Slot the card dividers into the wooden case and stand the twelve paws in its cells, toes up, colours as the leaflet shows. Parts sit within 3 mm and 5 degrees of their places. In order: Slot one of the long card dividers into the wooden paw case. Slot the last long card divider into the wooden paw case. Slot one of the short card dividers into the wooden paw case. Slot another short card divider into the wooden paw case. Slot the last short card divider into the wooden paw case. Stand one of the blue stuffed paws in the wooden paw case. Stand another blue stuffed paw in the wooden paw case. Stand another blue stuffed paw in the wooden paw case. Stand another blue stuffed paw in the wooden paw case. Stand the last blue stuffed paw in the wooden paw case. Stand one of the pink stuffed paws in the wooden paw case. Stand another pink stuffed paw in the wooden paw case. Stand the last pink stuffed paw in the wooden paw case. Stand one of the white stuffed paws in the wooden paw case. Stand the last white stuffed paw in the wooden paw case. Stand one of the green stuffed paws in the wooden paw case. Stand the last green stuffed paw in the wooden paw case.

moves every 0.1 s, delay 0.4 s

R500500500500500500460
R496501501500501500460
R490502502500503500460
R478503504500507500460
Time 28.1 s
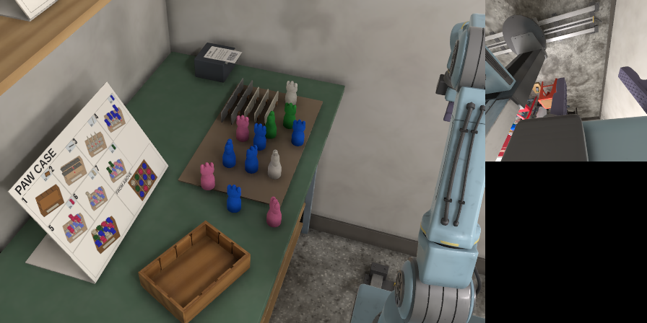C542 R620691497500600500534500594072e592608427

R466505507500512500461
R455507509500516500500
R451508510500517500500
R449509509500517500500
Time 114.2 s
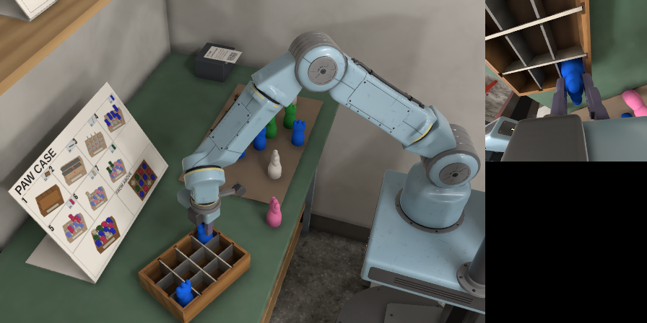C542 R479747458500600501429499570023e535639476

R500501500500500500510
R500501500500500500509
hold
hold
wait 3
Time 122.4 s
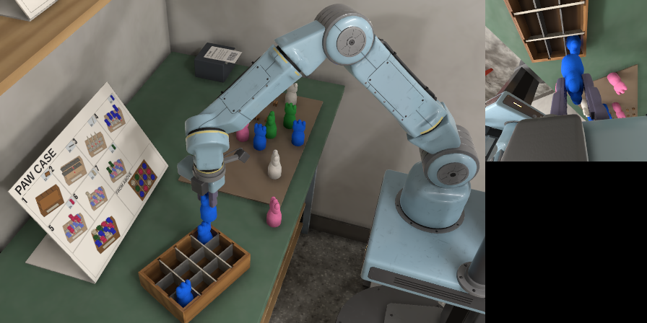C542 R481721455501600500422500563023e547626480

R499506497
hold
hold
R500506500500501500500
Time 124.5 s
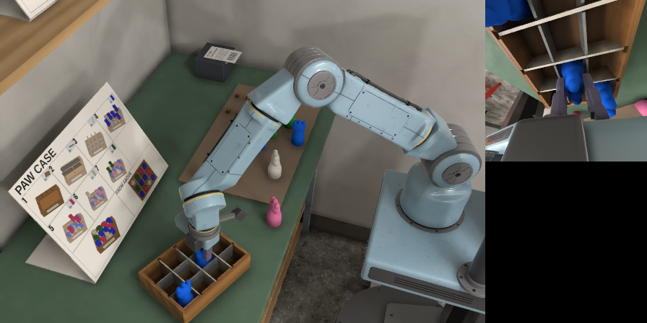C542 R479748442500600501429499570023e533642468

R501499499
R502495498
R501489499
R501480501
R501468504500501500500
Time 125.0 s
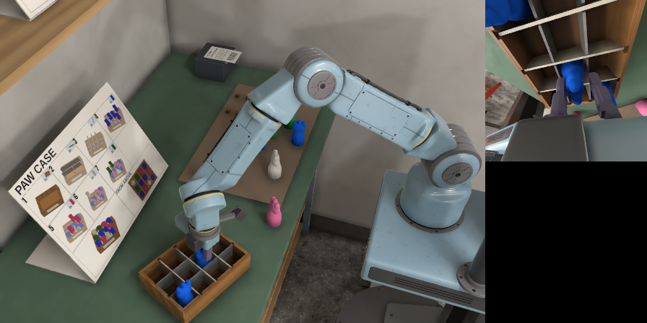C542 R479748441500600501429499570032e533642468

R504466514500505500503
R508477529500510500500
R511488542500514499500
R513495549500516499500
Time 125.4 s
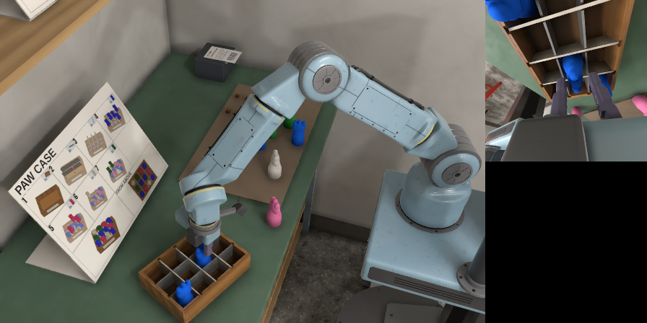C542 R479742441500600501429499570032e535639468

R514499551499517500500
R515500552500518500500
R515500553500518500500
R515500552500518500500
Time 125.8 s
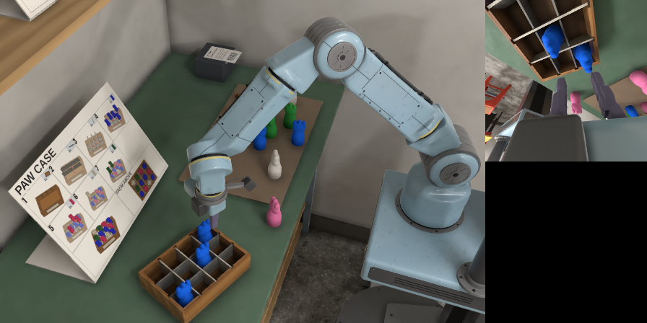C542 R483732455500600501441499581035e542631474

R514500553500518500500
R514500551500517500500
R514500552500518500500
R515500552500518500500
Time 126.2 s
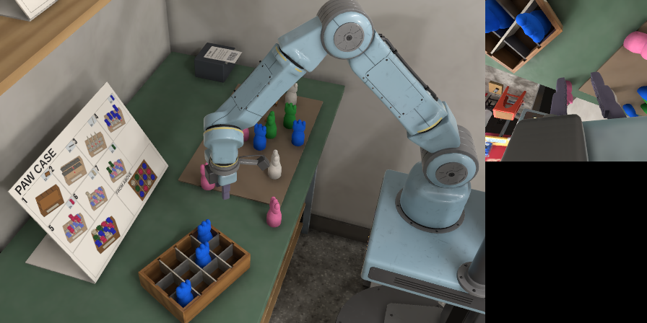C542 R490732478500600501465499594035e548625484

R515500551500517499500
R514500552500518499500
R514500551500517500500
R515500552500518500500
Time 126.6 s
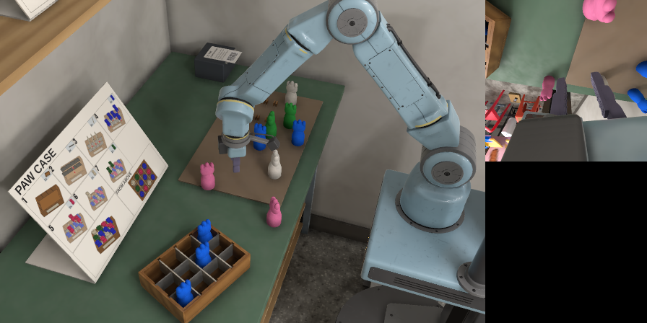C542 R497732500500600500492500600035e553623494

R514500551500517500500
R514500551500517500500
R513501549500517500500
R512503542500515500500
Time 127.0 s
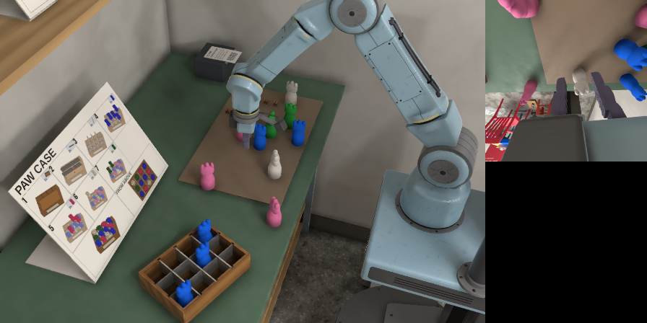C542 R504732523501600500519500598035e557622504

R508506528500510500500
R504511515
R501511505
hold
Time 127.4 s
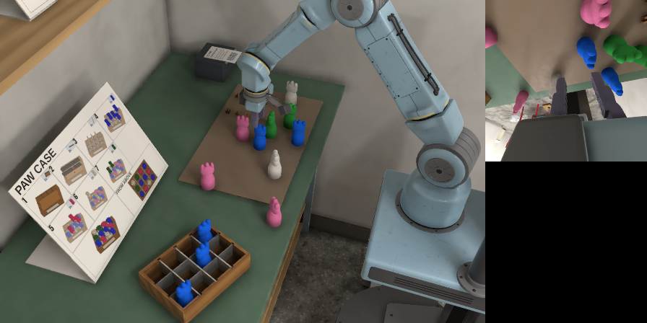C542 R510733544500600500543500590035e560624513

hold
hold
R500500500500501500500
R500500500
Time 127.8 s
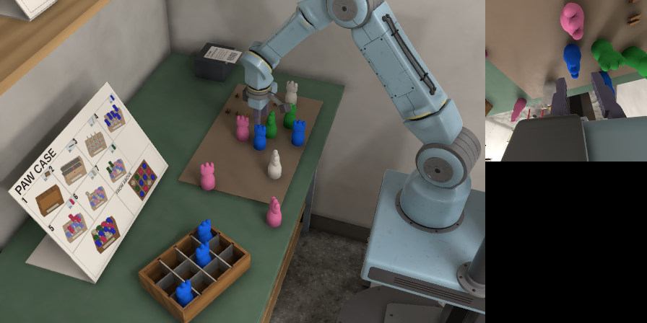C542 R512737550501600499549500587035e559627518

hold
R499503500
R499507499
R499513499501500501500
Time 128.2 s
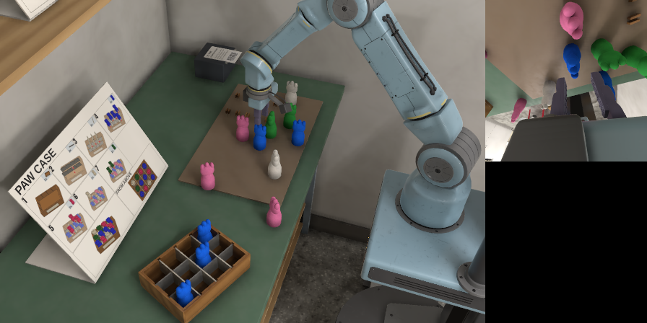C542 R512736550500600500549500587035e559627518

R500520500501501501500
R500523500
R500521501
R501515501
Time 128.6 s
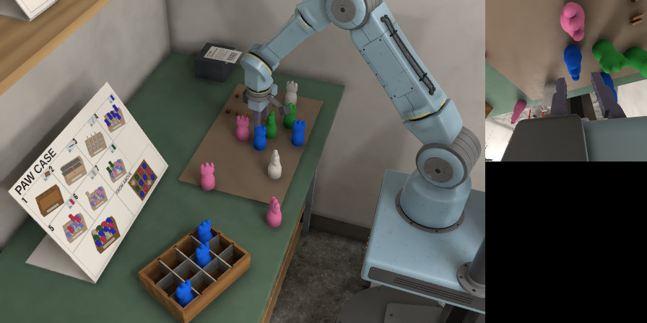C542 R512739550500600500549500587035e558628518

R501508502
R501503502
hold
hold
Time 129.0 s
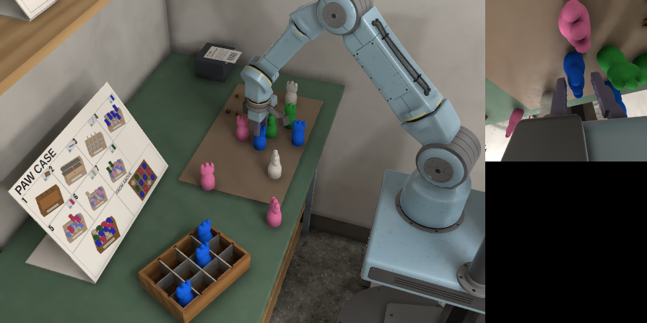C542 R512748550500600500550500587035e555633520

R500500500500500500485
hold
hold
hold
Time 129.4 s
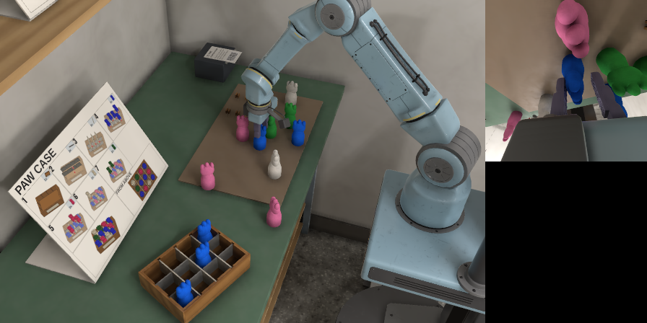C542 R512749551500600500550500586035e554634521

hold
R500500500500500500495
hold
hold
R500493500
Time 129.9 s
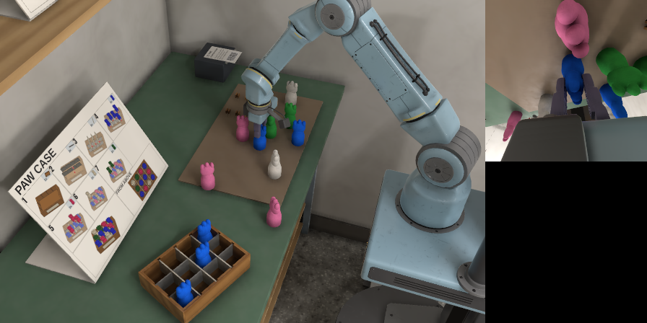C542 R512749551500600500550500586023e554634521

R500484500
R500471498
R498460496500499500500
R496452488500496500500
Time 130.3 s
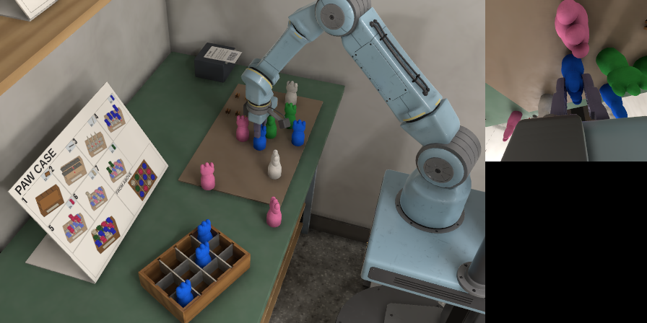C542 R512749551500600500550500586023e554634521

R493454478500493500500
R488465465500489500500
R485480456500485499500
R483492451499484499500
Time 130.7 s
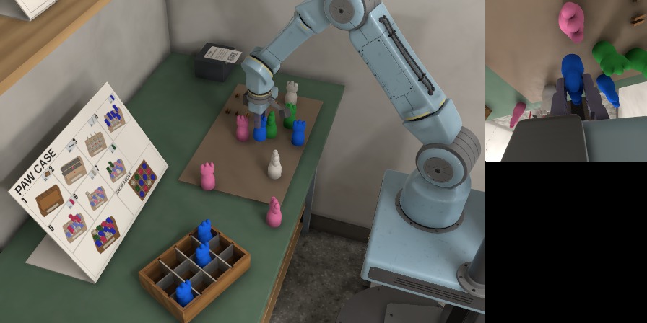C542 R512737550499600501550500587023e559627517

R482497447499483500500
R483500448500483500500e494499484
R482500447500483500500
R482500447500483500500
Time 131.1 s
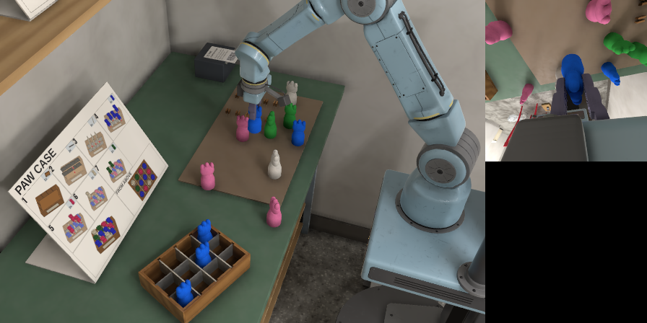C542 R507722536500600501535499594023e564619507

R482500447499483500500
R482501447499484500500
R482501448500483500500
R482500447500483501500
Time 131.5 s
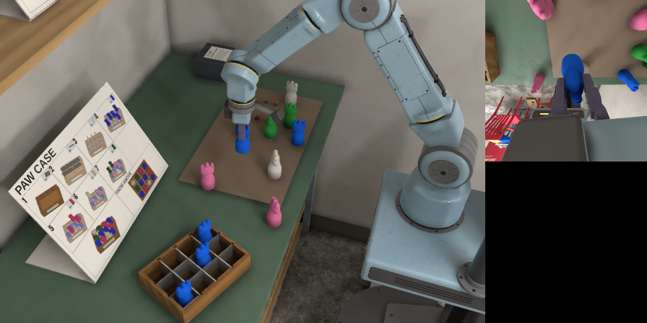C542 R499721513500600500510500599023e561619499

R483499447500483501500
R483500448500483500500
R482500447500483500500
R482500447500483500500
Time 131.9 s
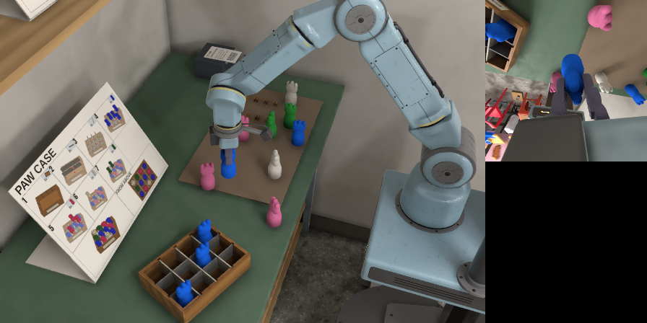C542 R490722490500600500484500599023e555621491

R482500448500484500500
R482500448499484500500
R483500448499483500500
R485500453500485500500
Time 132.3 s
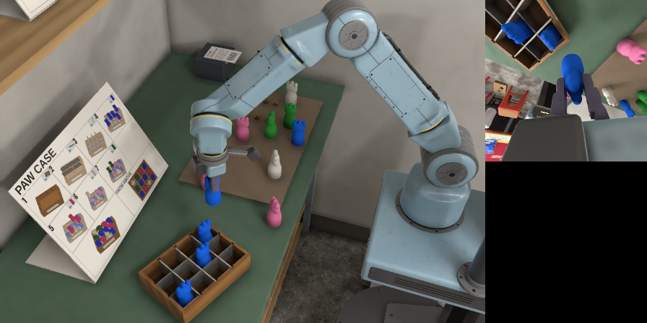C542 R482721467500600500459500591023e548625482

R487501460500488500500
R491505475500492500500
R496509489500496501500
R499507497
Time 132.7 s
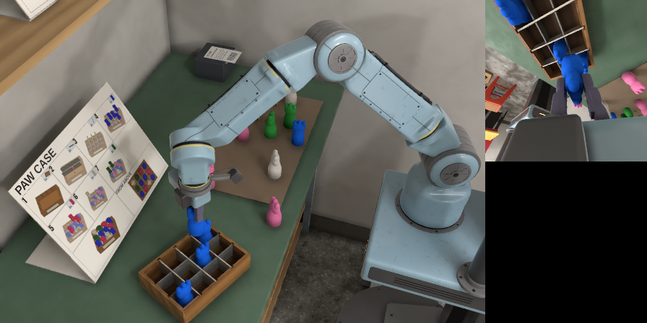C542 R474721445500600499438501578023e541632472

R500502499
hold
hold
R500505500
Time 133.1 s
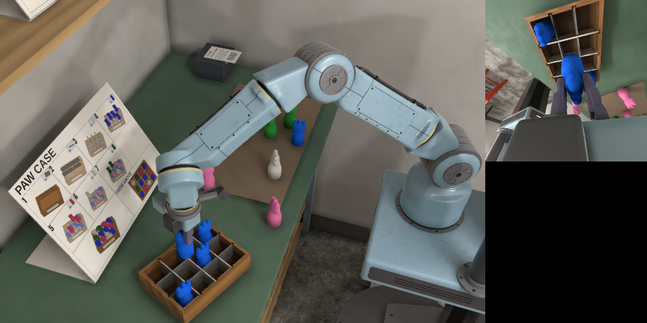C542 R470723433500600500428500569023e536638465

R500512499
R500522499501501500500
R500529500
R500532500
R500533500
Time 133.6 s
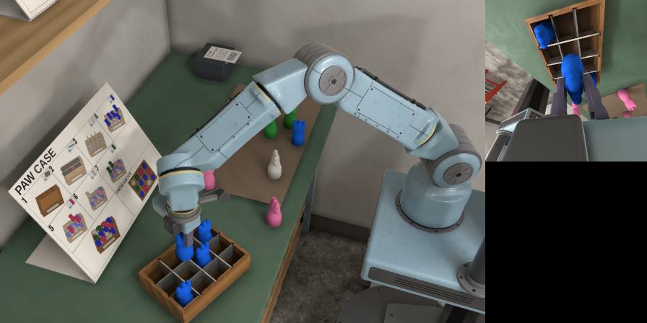C542 R470725433500600500428500569023e536639465

R500529500
R501523500
R501517500
R500512500
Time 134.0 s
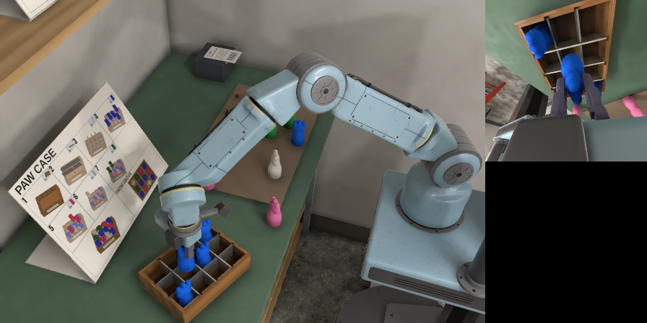C542 R470736432500600501428499570023e532644464

hold
R500502500
hold
hold
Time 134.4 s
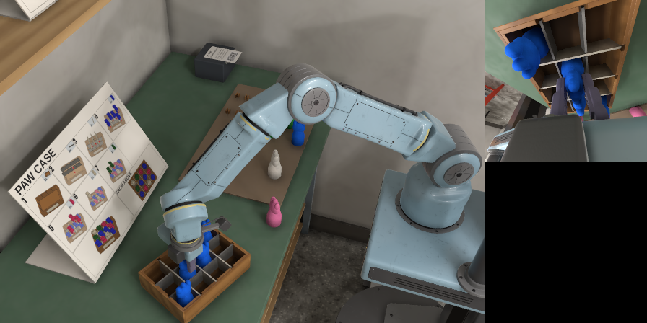C542 R470747432500600500428499570023e529649463

R500501500500500500510
R500501500500500500509
hold
hold
R500500500
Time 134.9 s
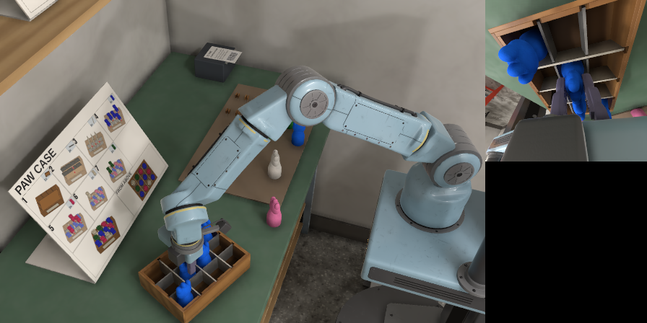C542 R470748432500600501429499570023e529650463

R500499499
R501495498
R501489499
R501479502
R502468505500501500500
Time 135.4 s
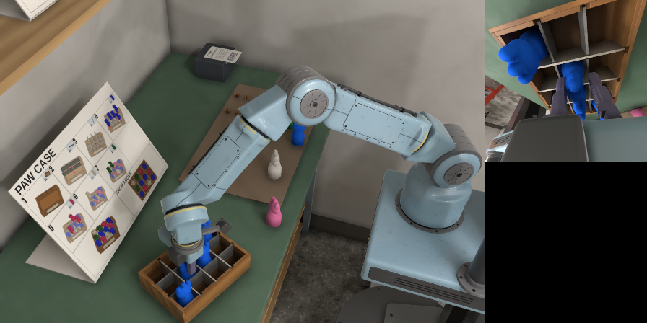C542 R470748432500600501429499570032e529650463

R508467514500503500503
R516477528500506500500
R522488541500509500500
R526495546500510500500
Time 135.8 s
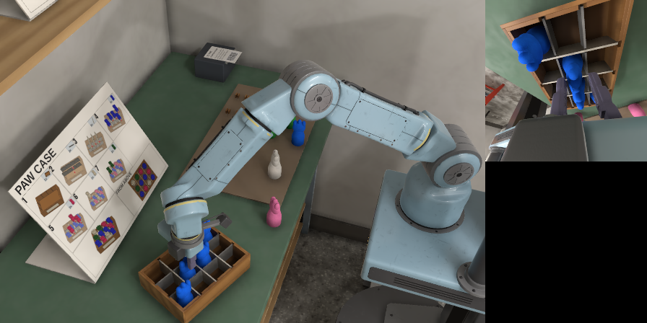C542 R470741433499600501429499570032e531647463

R527499548500511499500e518478530
R526500548500511499500e517482528
R526500548500511500500
R527500547500510500500
